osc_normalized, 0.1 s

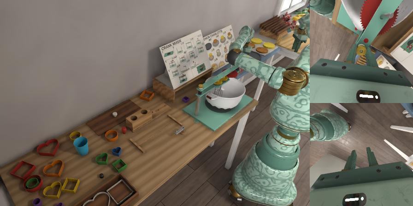R 256 -420 1118, -1 2 -100, 70 -71 -2, 31. L 463 -35 1082, 0 0 -100, 96 28 0, 28. Base. Camera -189 1387 1943, 55 -53 -65, -69 -72 0

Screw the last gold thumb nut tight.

[0.000, 0.000, 0.000, 0.000, 0.000, 0.000, 0.44, 0.000, -0.001, 0.000, 0.011, -0.009, 0.009, 1.00, 0.000, 0.000, 0.000]
